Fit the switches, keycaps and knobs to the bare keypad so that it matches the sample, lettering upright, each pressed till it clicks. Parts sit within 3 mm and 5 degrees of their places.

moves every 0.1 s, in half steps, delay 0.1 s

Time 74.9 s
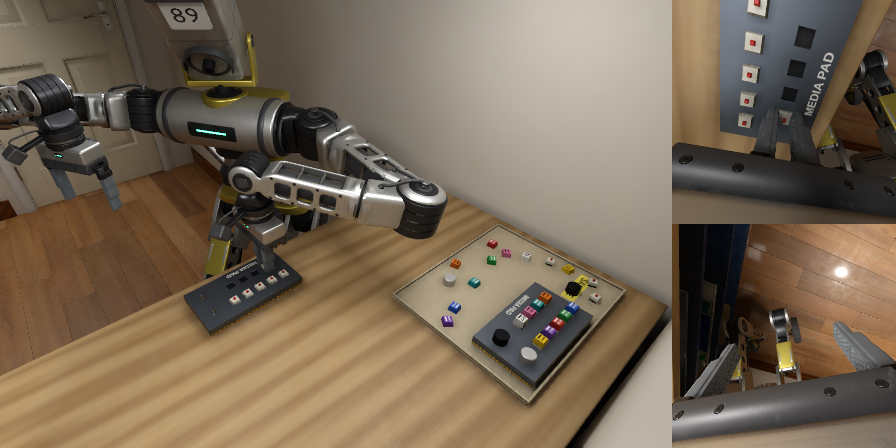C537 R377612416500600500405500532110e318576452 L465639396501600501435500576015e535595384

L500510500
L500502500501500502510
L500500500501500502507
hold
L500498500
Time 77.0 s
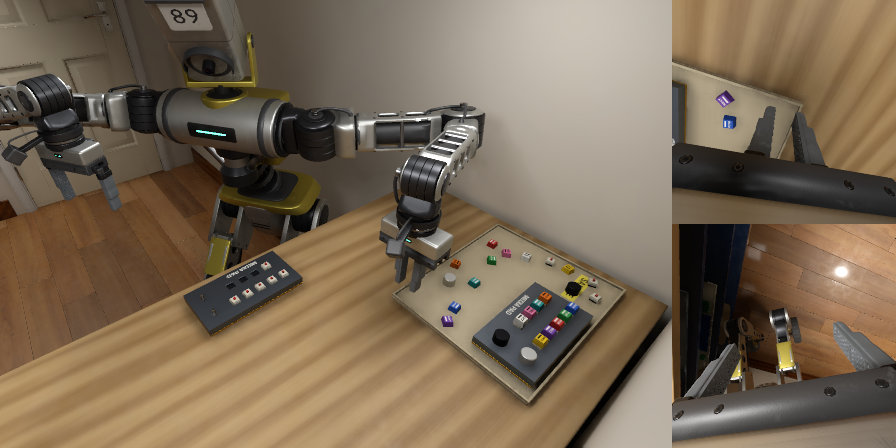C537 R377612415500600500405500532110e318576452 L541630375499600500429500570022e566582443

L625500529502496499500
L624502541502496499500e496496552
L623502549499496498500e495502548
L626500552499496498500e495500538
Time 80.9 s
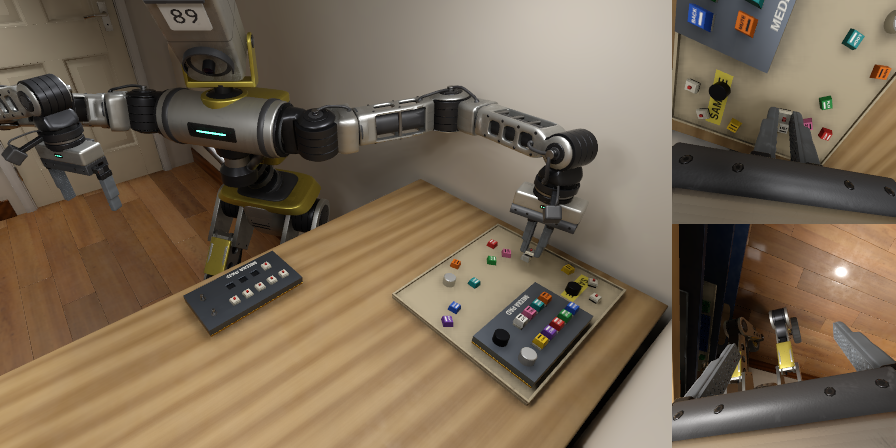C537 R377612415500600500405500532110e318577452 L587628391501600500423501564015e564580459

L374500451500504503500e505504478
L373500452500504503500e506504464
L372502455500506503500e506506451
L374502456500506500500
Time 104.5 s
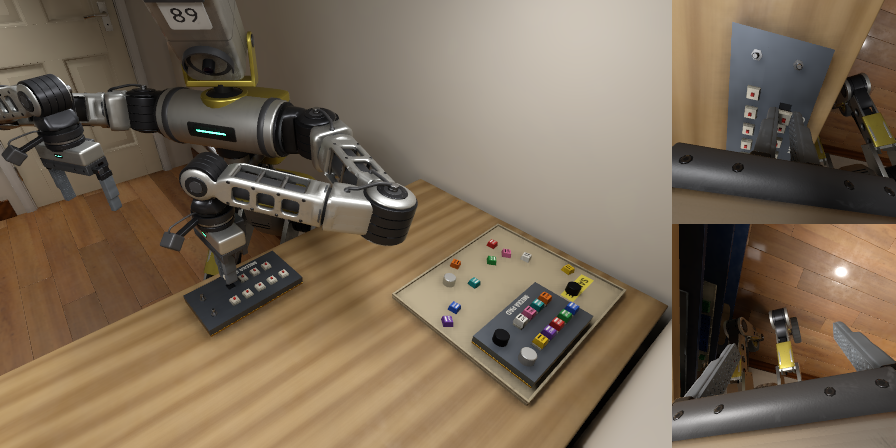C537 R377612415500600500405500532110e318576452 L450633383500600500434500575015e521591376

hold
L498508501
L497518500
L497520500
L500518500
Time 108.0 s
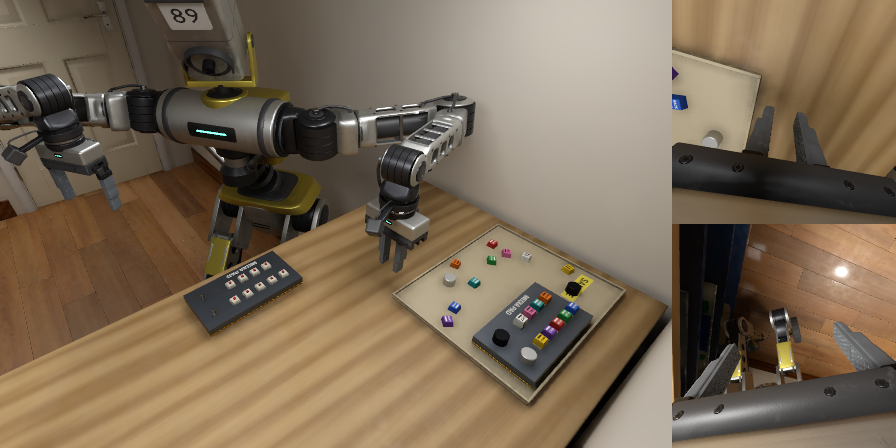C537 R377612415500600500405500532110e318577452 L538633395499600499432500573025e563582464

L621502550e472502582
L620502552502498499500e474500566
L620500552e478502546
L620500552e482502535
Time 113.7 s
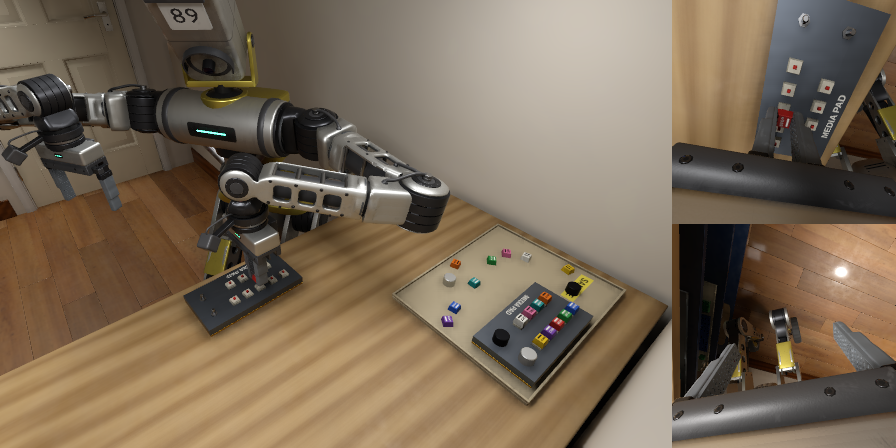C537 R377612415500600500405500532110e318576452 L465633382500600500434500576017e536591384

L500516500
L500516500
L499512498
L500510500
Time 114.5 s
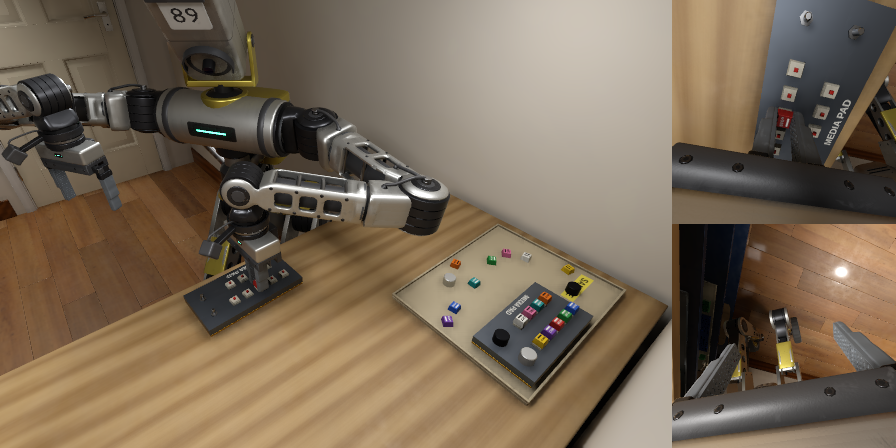C537 R377612415500600500405500532110e318576452 L465637382500600499434500576017e536593385

hold
hold
L500506500
L500502500502500499510
L500500500500500500507
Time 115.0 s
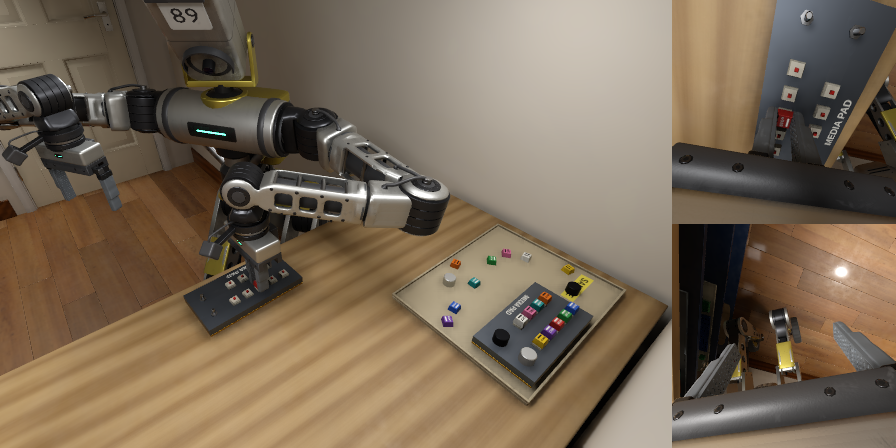C537 R377612415500600500405500532110e318576452 L465637382500600500435500576027e536593384

L500498500
hold
L499496498
L500482500
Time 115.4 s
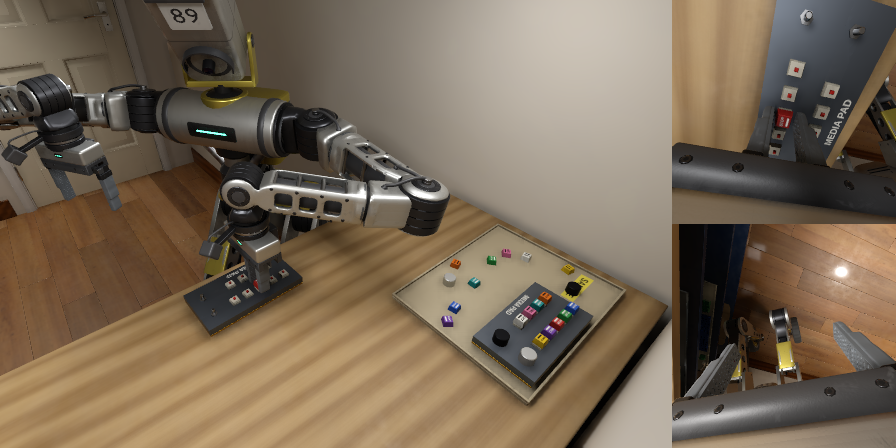C537 R377612415500600500405500532110e318576452 L464637382500600500434500576024e536593384

L503470500
L517476496500496500500
L541488490500488500500
L575496485500478500500
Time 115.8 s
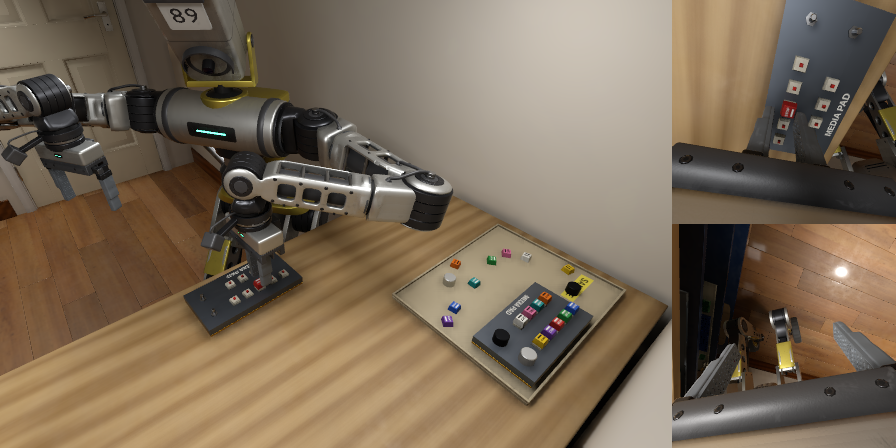C537 R377612415500600500405500532110e318576452 L471632380500600499430500571024e540591387

L604500479502470499500
L619500475502466499500
L625500473500466500500
L626500471500464500500
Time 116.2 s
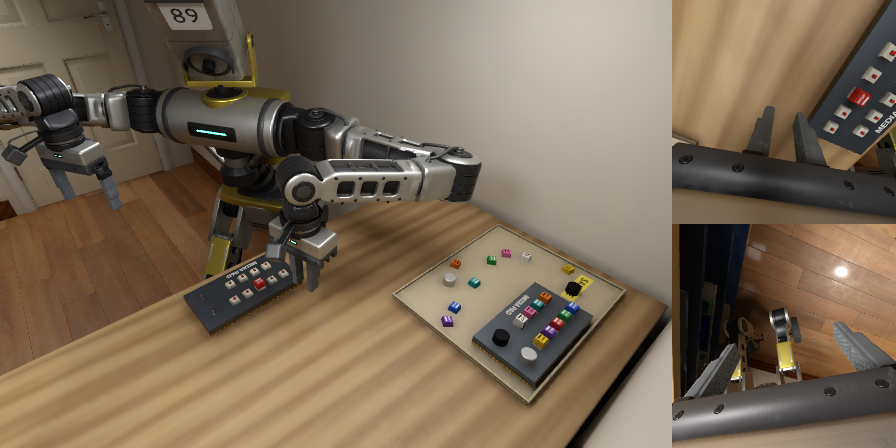C537 R377612415500600500405500532110e318576452 L494632375500600500416500554024e557588409

L628500473500464500500
L626500471499464498500
L626500474499464498500e520494566
L626500474500464500500e512500552
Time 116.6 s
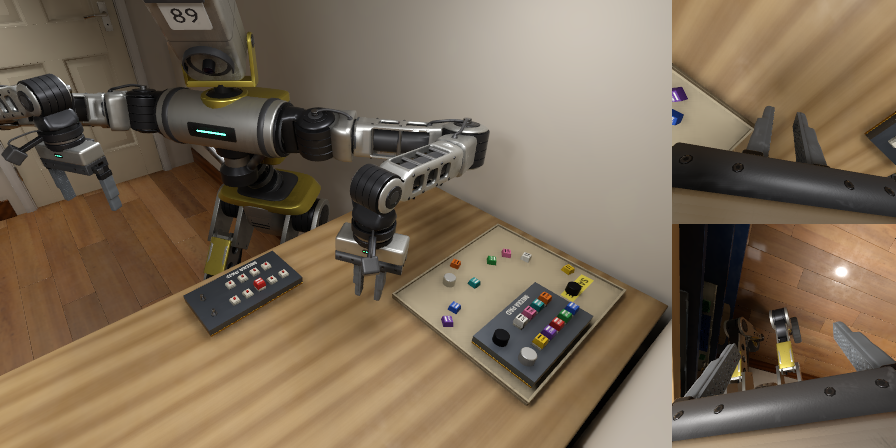C537 R377612415500600500405500532110e318576452 L523632369500600500404500528024e564585428

L625500473500464500500e506494536
L612500476500468497500e502492519
L592502479500474497500e501496507
L557510487499484498500e501502504
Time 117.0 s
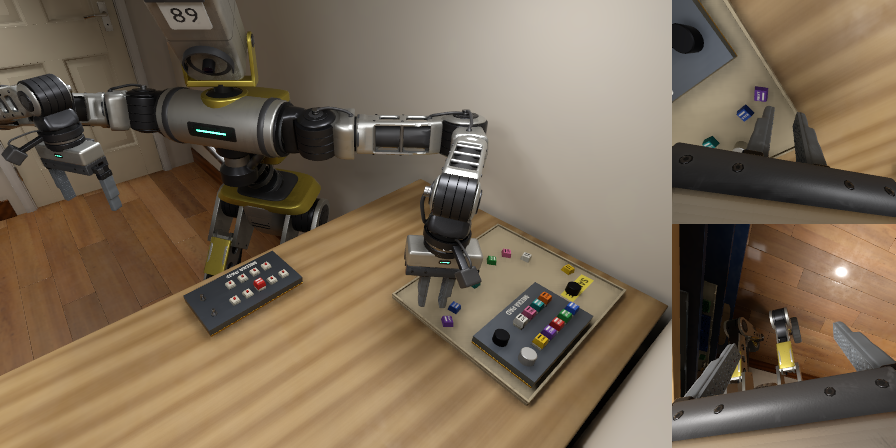C537 R377612415500600500405500532110e318576452 L547632364499600500400499504024e565584434

L525520493499492498500e501502504
L507520496
L500516497
hold
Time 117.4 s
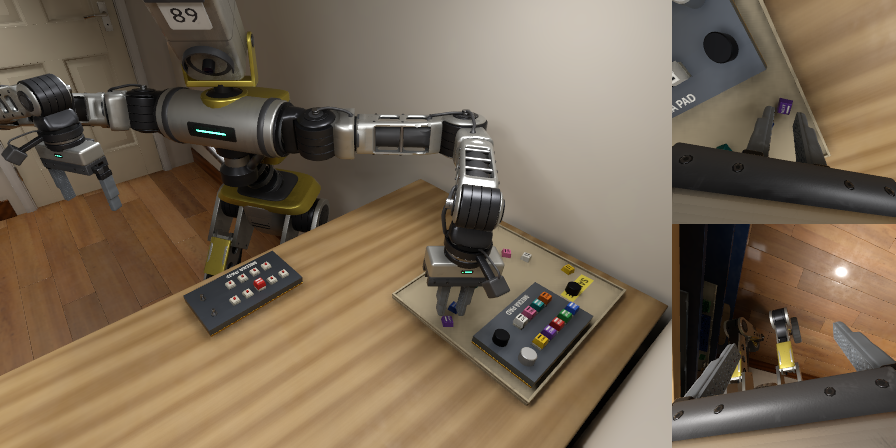C537 R377612415500600500405500532110e318576452 L551636363500600500400500500024e565584434

hold
L498500501
hold
L500502500
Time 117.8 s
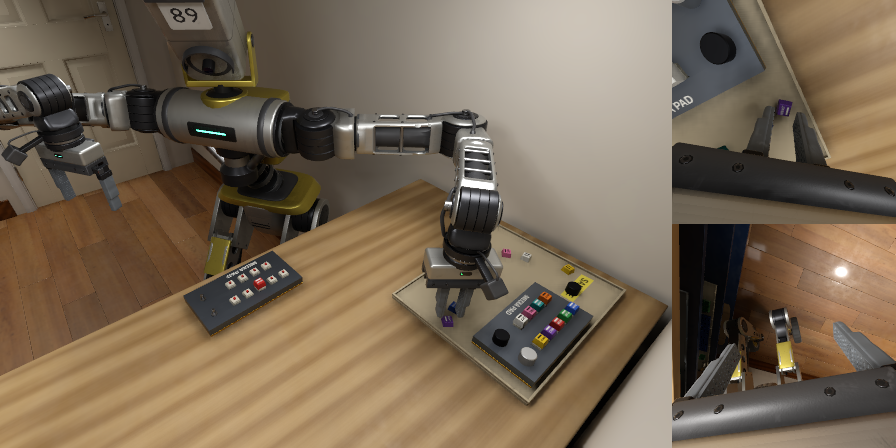C537 R377612415500600500405500532110e318576452 L551636363500600500400500500024e565584434

L500506500
L498510501
L498514501500498500500
L500518500
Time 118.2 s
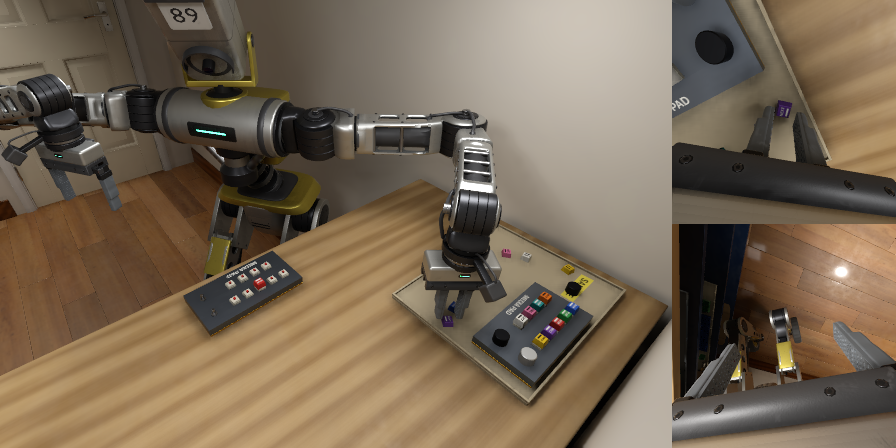C537 R377612415500600500405500532110e318576452 L551638363500600500400500500024e565584434

L502520499
L500520500500500500493
L500514500
L498508501
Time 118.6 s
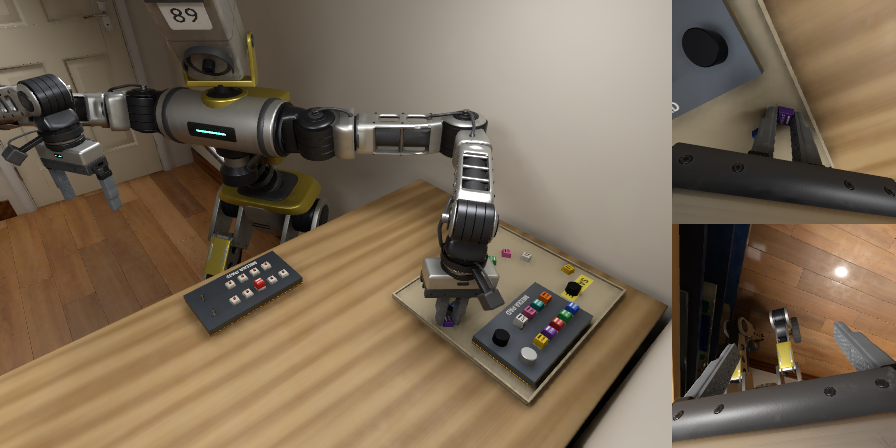C537 R377612415500600500405500532110e318576452 L551642363500600500400500499018e565584434

L500506500
L500506500500500500491
L500506500500500500491
L500506500501500502492
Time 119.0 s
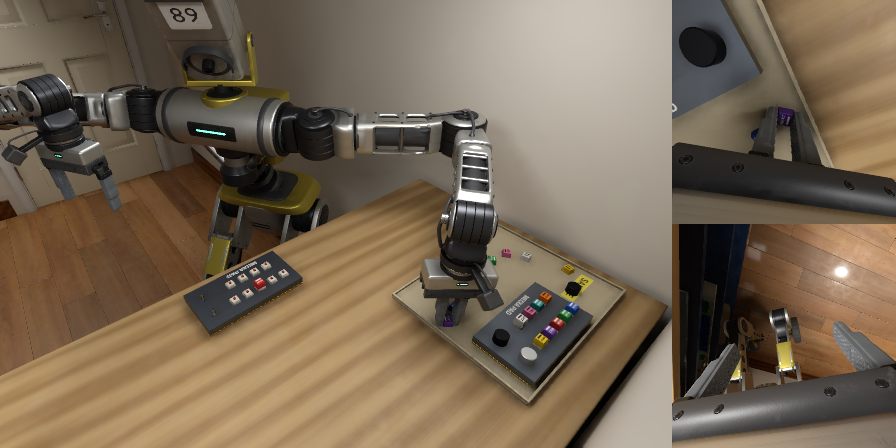C537 R377612415500600500405500532110e318576452 L551642363500600499400500499017e565584434

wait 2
L500504500
L500498500
L497482500500502500500
L488462502500504500500
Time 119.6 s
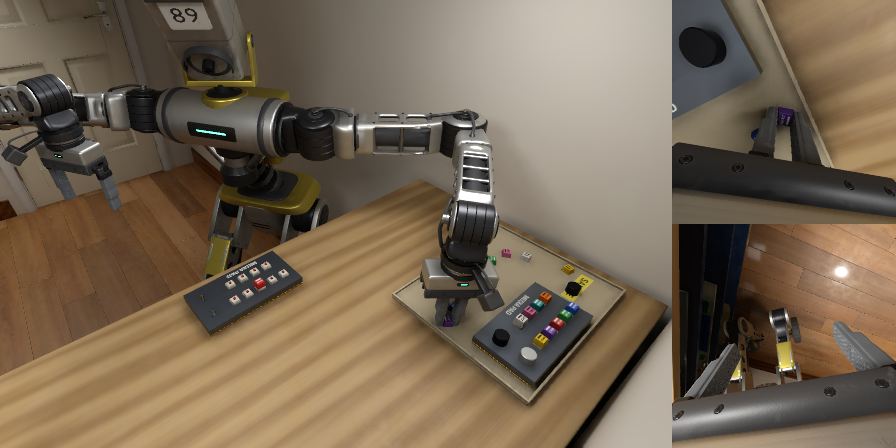C537 R377612415500600500405500532110e318576452 L551641363500600500400500500017e565584434

L462454508500510500500
L434456510500518500500
L403472515500526500500
L382492520500532500500
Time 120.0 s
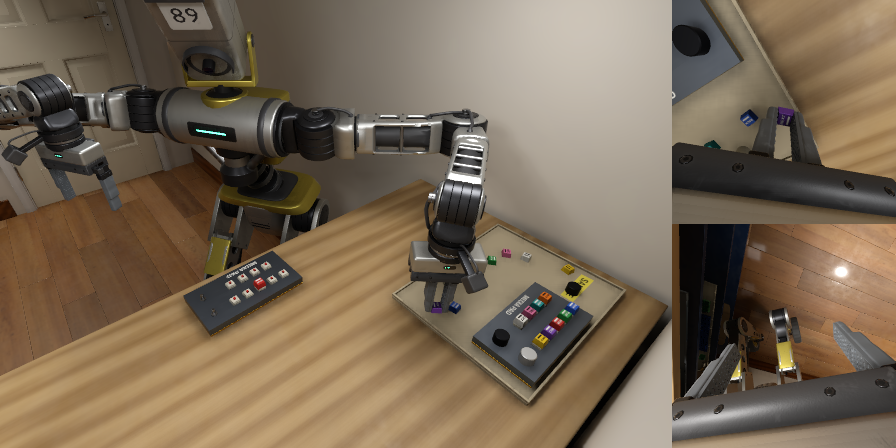C537 R377612415500600500405500532110e318576452 L540632365500600499401500510017e565584432

L373500522502534499500
L372502520503536500500
L372502520501536502500
L370500521501534502500
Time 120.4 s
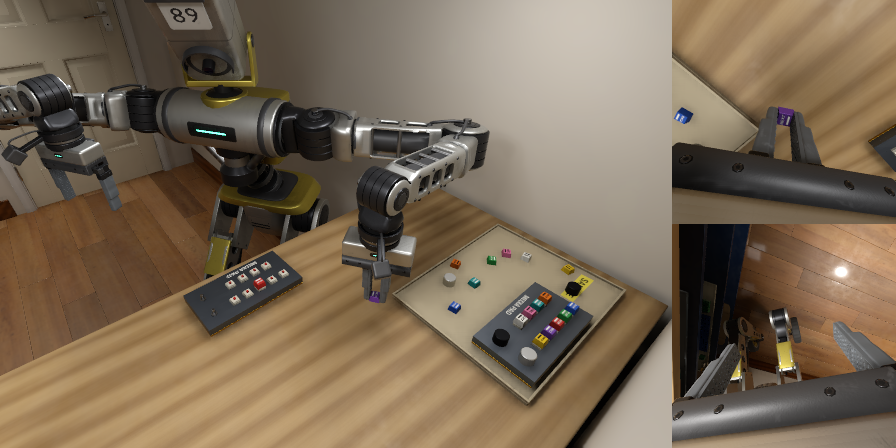C537 R377612415500600500405500532110e318576452 L511632369501600500407501536017e561586417

L370500521501534502500
Re500502500 L373500522501536502500e438512399
L373500522498536501500
L376500519498534501500
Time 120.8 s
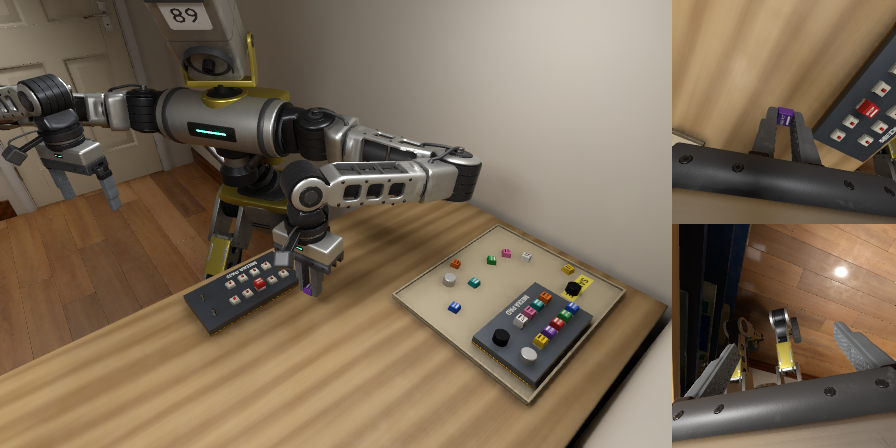C537 R377612415500600500405500532110e318576452 L483631374501600500420500560017e547590394

L393502518501528502500
L416502514501522502500
L449504508498514501500
L480508501498506501500
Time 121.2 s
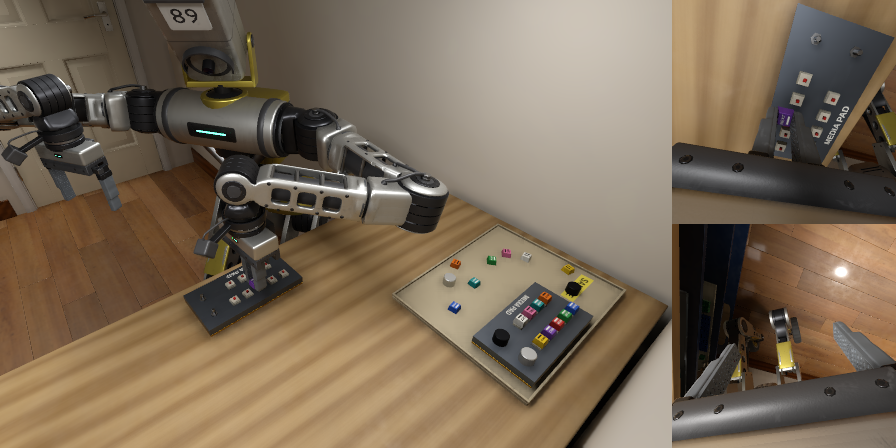C537 R377612415500600500405500532110e318576452 L461632378501600500434501575017e531592381

L494508499
hold
hold
hold
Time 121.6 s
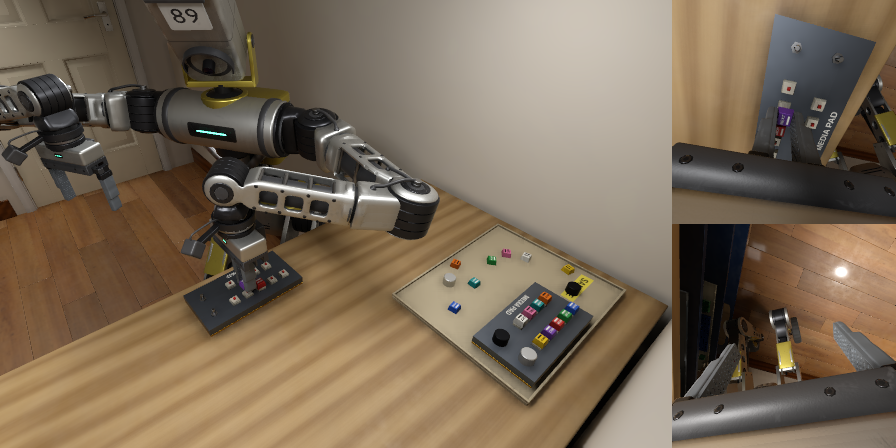C537 R377612415500600500405500532110e318577452 L460633378500600500435500576017e530592381

L502508499
L500516500
L500516500
L500514500
L500512500
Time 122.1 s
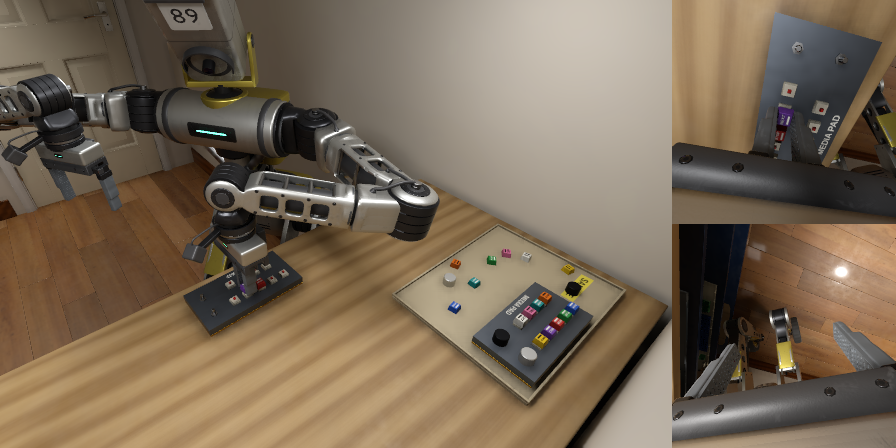C537 R377612415500600500405500532110e318577452 L460636378500600500435500576017e531593381

L500510500
L500510500
L500514500
hold
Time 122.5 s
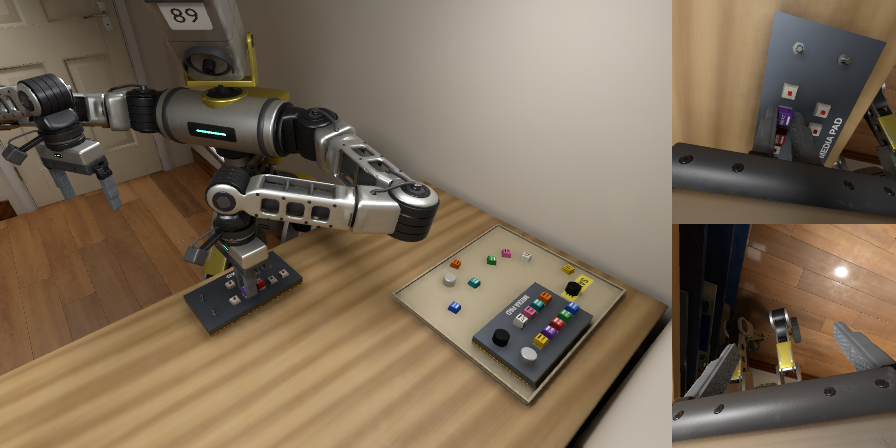C537 R377612416500600500405500532110e318576452 L460637378500600499435501576017e531594381

hold
L500506500503500500500
L500502500503500500510
L500500500500500500507
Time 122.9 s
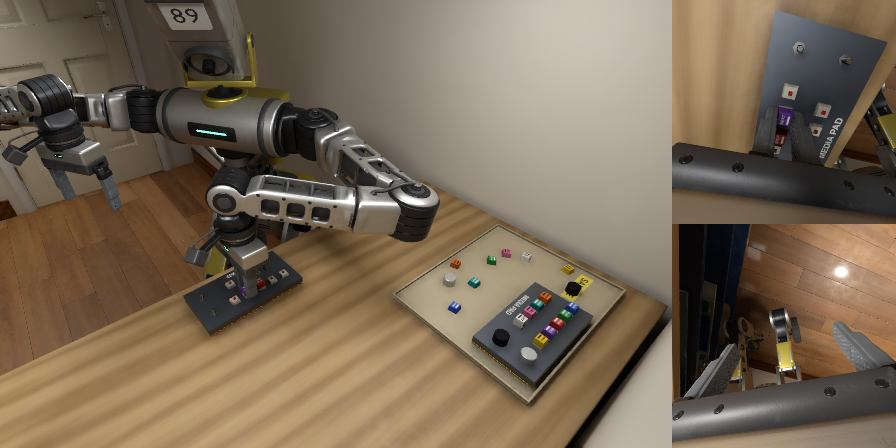C537 R377612415500600500405500532110e318577452 L460637378500600500435500576026e531594381

hold
hold
hold
L500498500
L500496500
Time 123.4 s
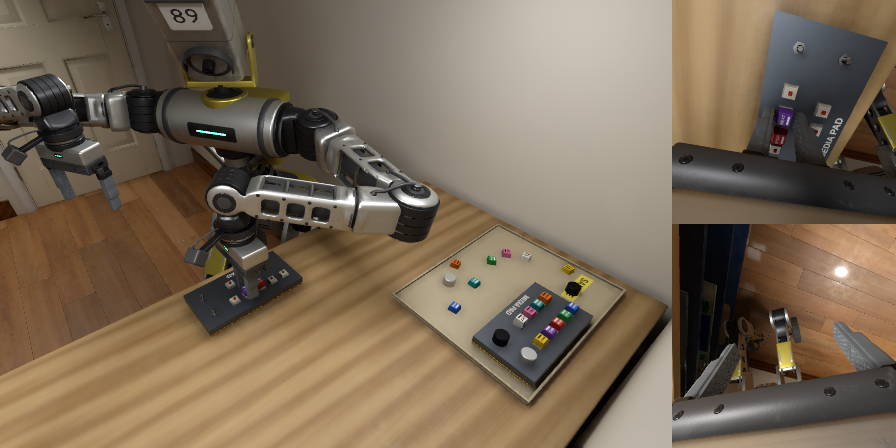C537 R377612415500600500405500532110e318577452 L460637378500600500435500576024e531594381

L500482500
L503470500
L517476504500498500500
L540488508502494499500
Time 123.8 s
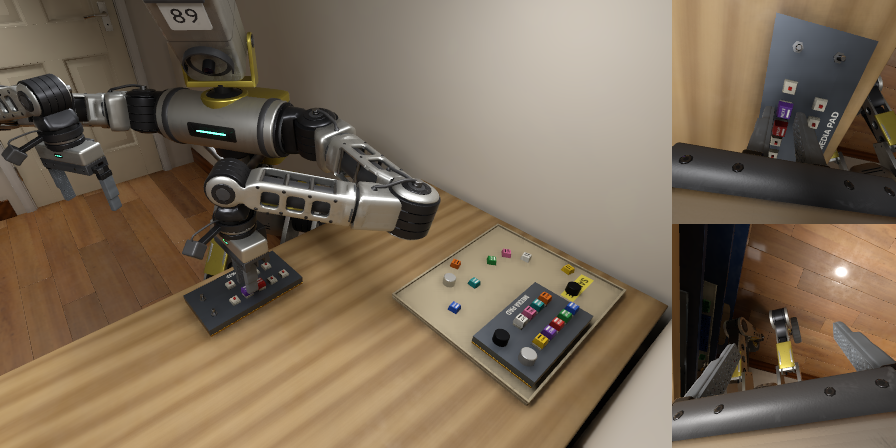C537 R377612415500600500405500532110e318576452 L461632378500600500434500575024e532592382

L575496516502490499500
L606500522500488500500
L620500526500484500500
L625500527500484500500
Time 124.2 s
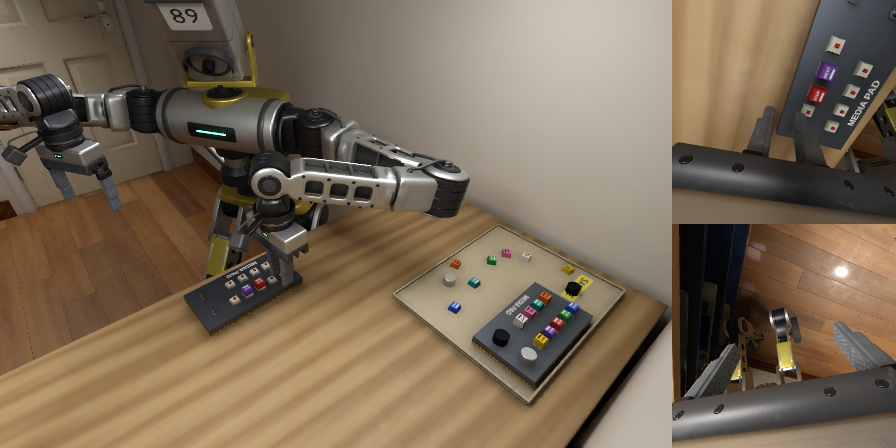C537 R377612415500600500405500532110e318577452 L483632382500600500427500569024e552590400

L625500527500484500500
L628500527502484499500
L628500527502484499500e538476660
L628500527502484499500e518484651
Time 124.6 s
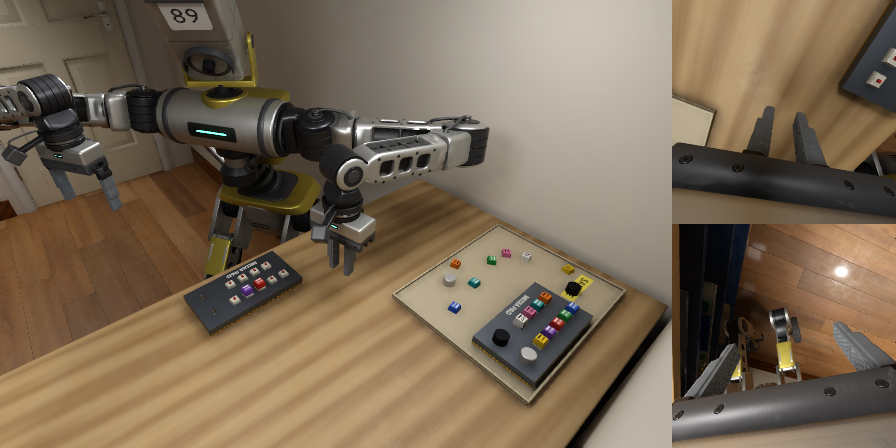C537 R377612415500600500405500532110e318577452 L514632389499600500419499558024e565583435

L627500528499484498500e499488638
L628500530499482498500e487492619
L628500530502484499500e483500599
L628500530502484499500
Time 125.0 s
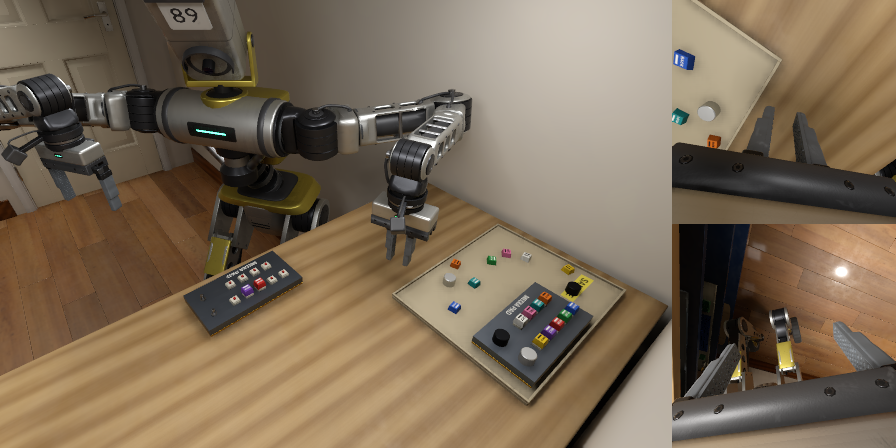C537 R377612415500600500405500532110e318576452 L539632395499600500413499549024e564582463

L626500531500484497500
L626500531500484497500e484502547
L626500531500484500500
L626500531500484500500
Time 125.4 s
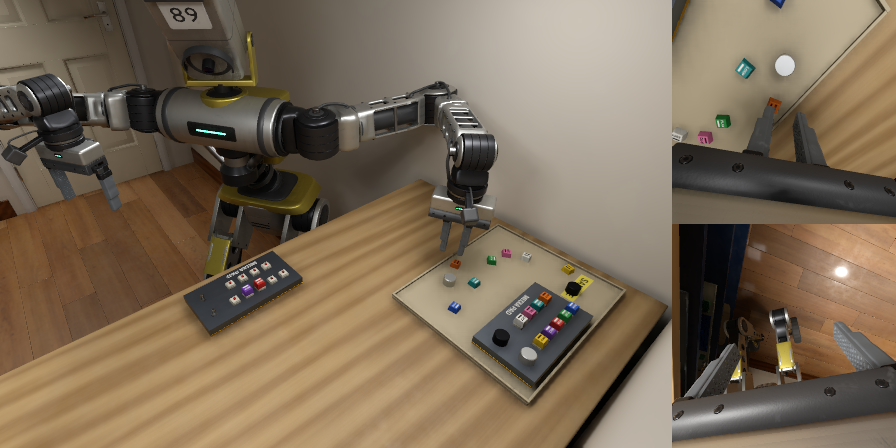C537 R377612415500600500405500532110e318576452 L567632402499600500407499538024e560582474

L622500529500484497500
L612500527500486497500e504504492
L582504518502490499500
L549510509502494499500
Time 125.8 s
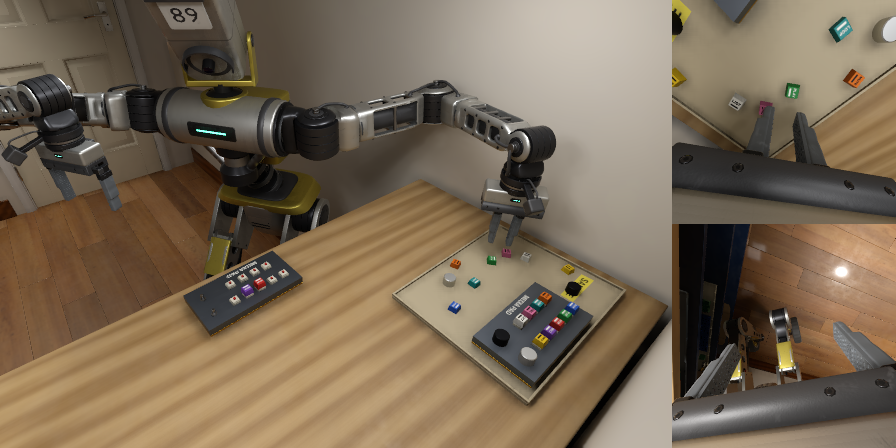C537 R377612415500600500405500532110e318577452 L590632409499600500404499528024e560582474

L523518502500496497500
L506522501
L500516497
hold
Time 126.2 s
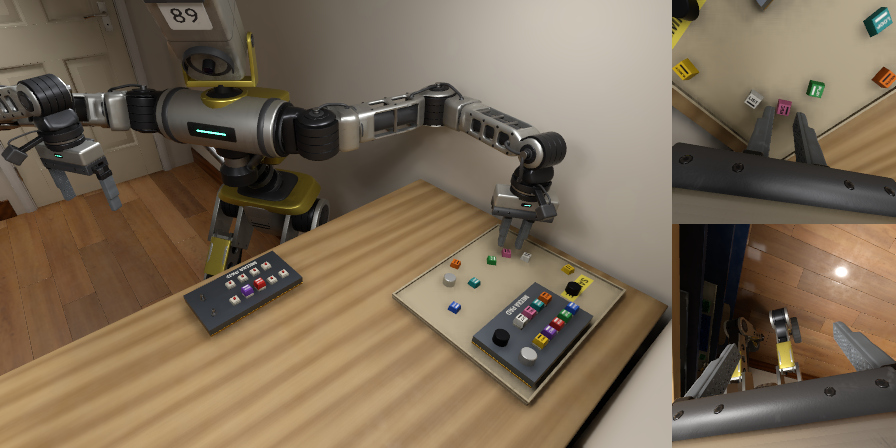C537 R377612415500600500405500532110e318576452 L593636409500600500403500526024e560582473

hold
L500500500
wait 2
L500504500
L500508500
L500514500
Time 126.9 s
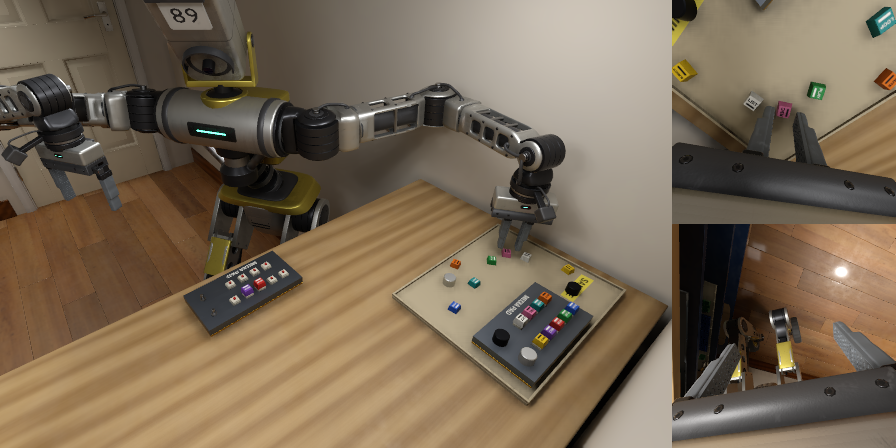C537 R377612415500600500405500532110e318576452 L593637409500600500403500526024e560583473

L500518500
L500520500
L500520500500500500494
L500516500
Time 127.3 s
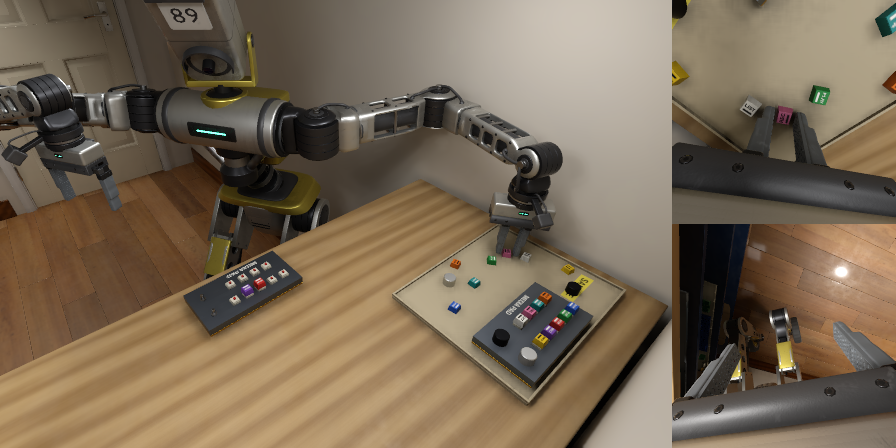C537 R377612415500600500405500532110e318576452 L593641409500600500403500526018e560583473

L500508500
hold
L500504500500500500491
L500504500500500500491
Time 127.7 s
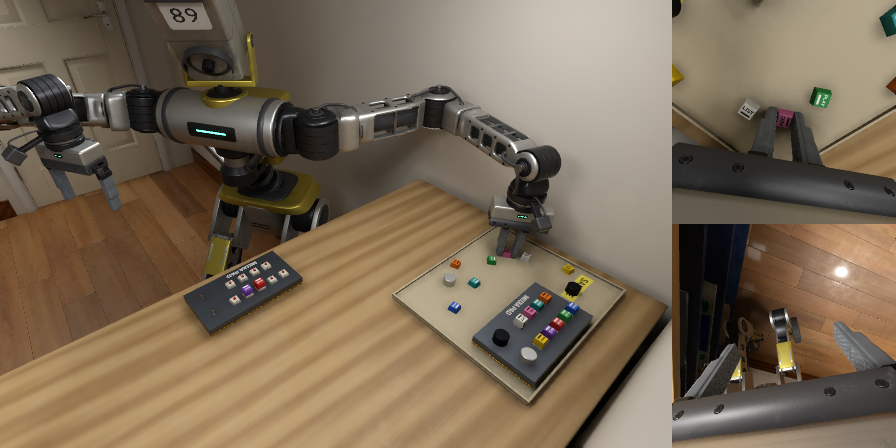C537 R377612415500600500405500532110e318576452 L593642409500600500403500526017e560584473

L500506500500500500492
L500506500500500500492
L500506500500500500492
L500504500
L500498500
L497482500e500500500
L490462498e500496500
L464454488501504502500e498488501
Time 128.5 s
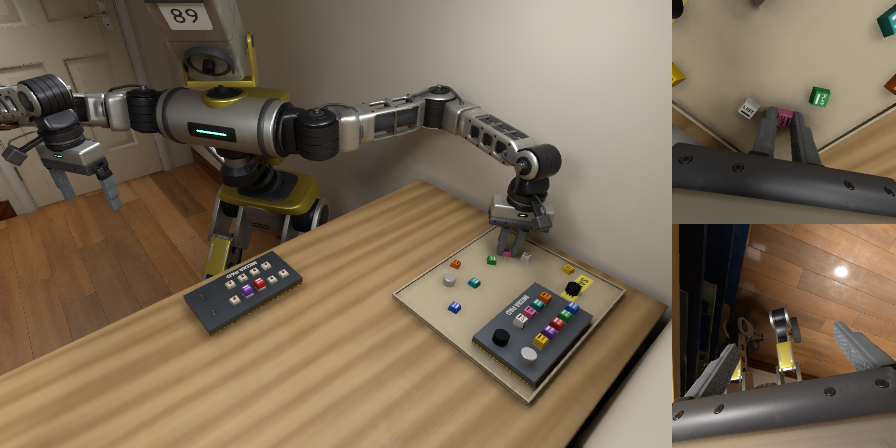C537 R377612415500600500405500532110e318576452 L593639409500600500403500526017e560583473

L436458475501510502500e500488497
L407474465500512500500e502494493
L386490459500514500500e504496489
L378500455501516502500e509498477
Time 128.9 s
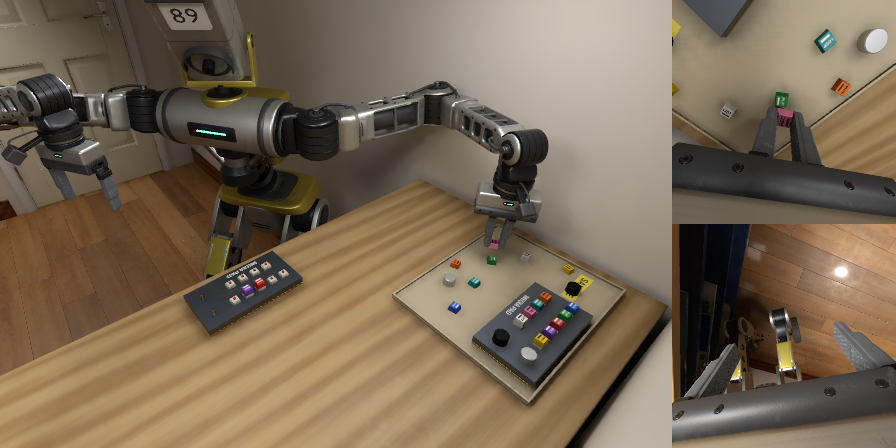C537 R377612415500600500405500532110e318577452 L576631403501600500406501533017e560581472

L377502454500516503500e514500460
L375502455498516501500e517502448
L375500455500516500500e519502432
L375500461501516502500e518506418
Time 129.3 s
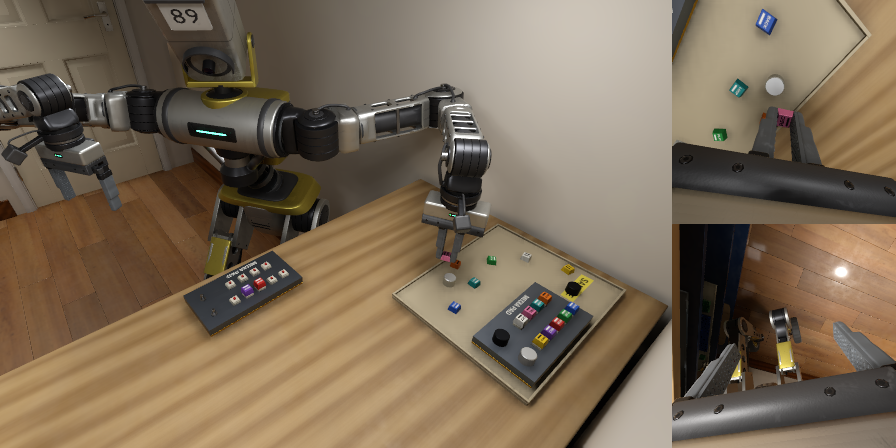C537 R377612415500600500405500532110e318576452 L546631391501600500411501546017e564581461

L374500466500516503500e513510409
L373500475500516503500
L371500482498516501500
L369500491500516500500
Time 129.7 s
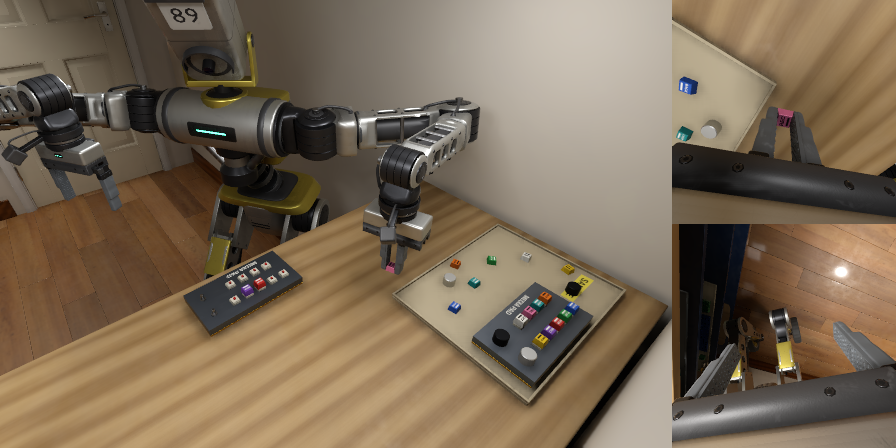C537 R377612415500600500405500532110e318576452 L521631386500600500417500555017e566583438

L368500500501516502500
L369502504500514503500
L370500506500514503500
L369500507501516502500e412520355
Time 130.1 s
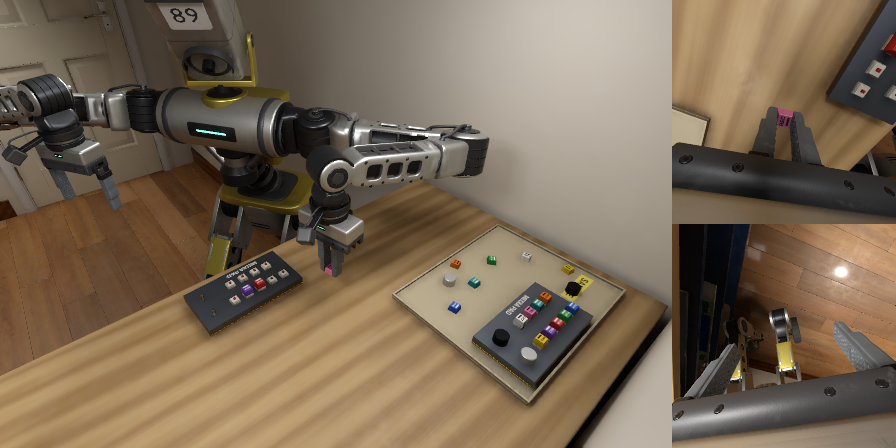C537 R377612415500600500405500532110e318576452 L492631386500600500424500565017e556588407

L369500507500516500500
L376500506500514500500
L390500505501512502500
L423502504500510503500
